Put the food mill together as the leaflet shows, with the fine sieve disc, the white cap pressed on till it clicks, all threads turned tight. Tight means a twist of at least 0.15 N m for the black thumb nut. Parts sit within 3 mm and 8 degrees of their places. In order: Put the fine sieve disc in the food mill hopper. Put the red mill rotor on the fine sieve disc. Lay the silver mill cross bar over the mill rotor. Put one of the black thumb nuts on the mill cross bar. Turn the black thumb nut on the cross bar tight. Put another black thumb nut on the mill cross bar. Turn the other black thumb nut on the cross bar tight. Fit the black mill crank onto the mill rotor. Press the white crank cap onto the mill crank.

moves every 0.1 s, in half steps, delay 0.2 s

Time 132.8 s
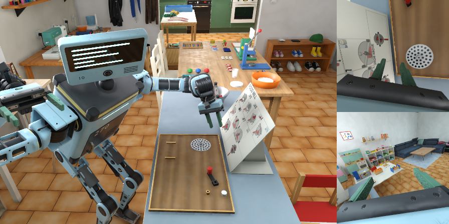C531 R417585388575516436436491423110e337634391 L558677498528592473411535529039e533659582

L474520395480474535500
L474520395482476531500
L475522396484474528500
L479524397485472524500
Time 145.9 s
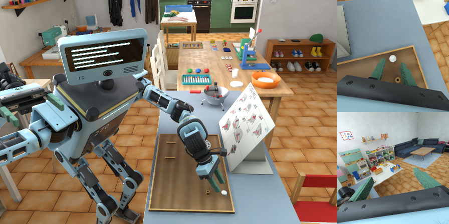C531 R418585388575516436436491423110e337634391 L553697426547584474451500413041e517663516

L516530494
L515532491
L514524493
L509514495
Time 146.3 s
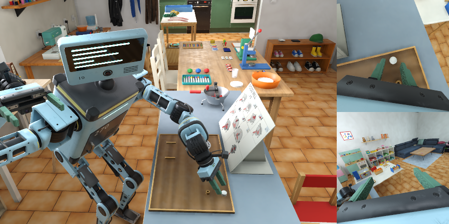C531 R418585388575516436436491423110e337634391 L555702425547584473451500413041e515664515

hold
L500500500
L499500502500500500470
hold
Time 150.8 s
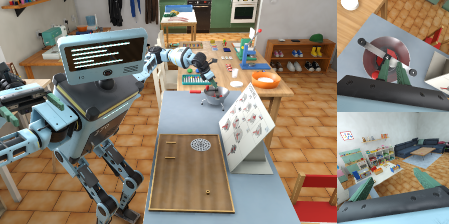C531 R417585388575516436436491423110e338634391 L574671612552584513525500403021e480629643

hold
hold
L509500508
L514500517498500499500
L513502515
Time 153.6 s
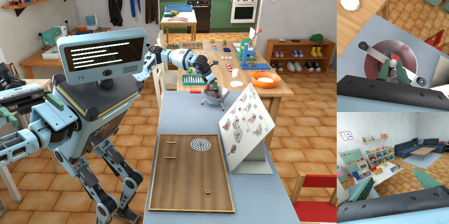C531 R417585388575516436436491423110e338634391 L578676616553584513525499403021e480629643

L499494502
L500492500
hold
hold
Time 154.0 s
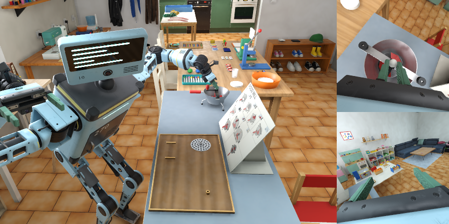C531 R418585388575516436436491423110e338634391 L577676616552584513525500403021e480628643

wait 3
L497498501
hold
hold
L498502499
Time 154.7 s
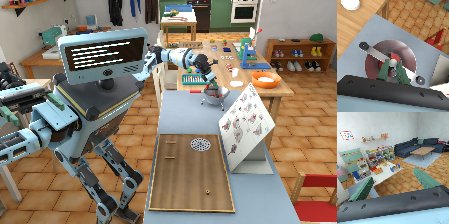C531 R418585388575516436436491423110e338634391 L577675616552584513525500403021e480628643

L498506499
hold
L497504501502500501515
hold
L500500500
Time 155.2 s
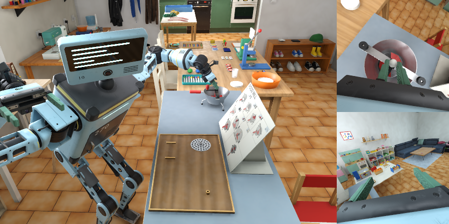C531 R418585388575516436436491423110e338634391 L577676616552584513525500403021e480628643

hold
L500498500
L500482500
L498460499500500500506e497502501
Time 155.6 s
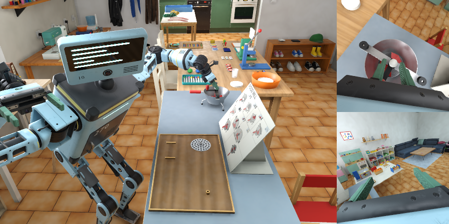C531 R418585388575516436436491423110e338634391 L577676616552584514525500403036e480628643

L488442497e492502503
L478432495500500500511e490496502
L475426493e490494502
L475430491e495498502
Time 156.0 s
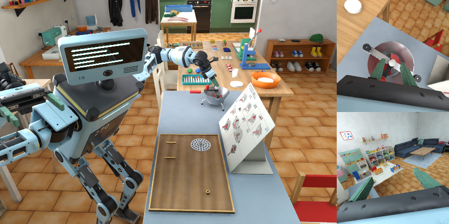C531 R418585388575516436436491423110e337634391 L575666616552584514525500403047e478628643

L483444495
L488462497
L494482499
L498494499500500500503
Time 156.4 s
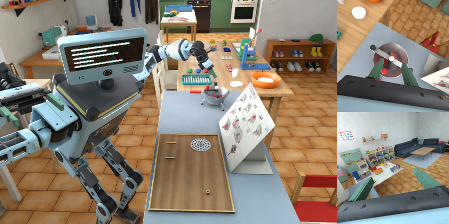C531 R417585388575516436436491423110e338634390 L570652614552584514525500403048e478627643

hold
hold
hold
hold
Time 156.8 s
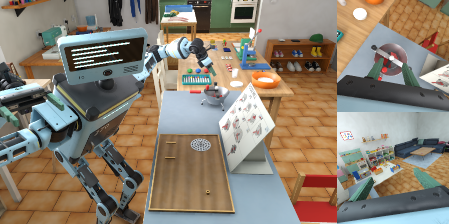C531 R418585388575516436436491423110e338634390 L570651614552584514525500403051e478627643

hold
hold
hold
hold
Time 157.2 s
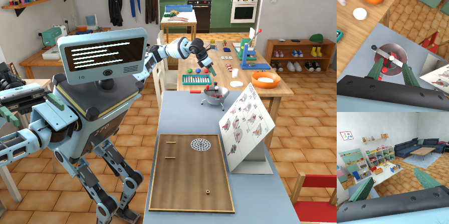C531 R418585388575516436436491423110e338634390 L570651614552584514525500403051e478627643

hold
hold
hold
hold
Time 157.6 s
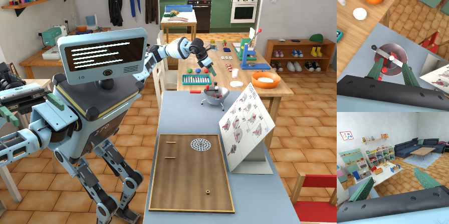C531 R418585388575516436436491423110e338634390 L570651614552584514525500403051e478627643

done
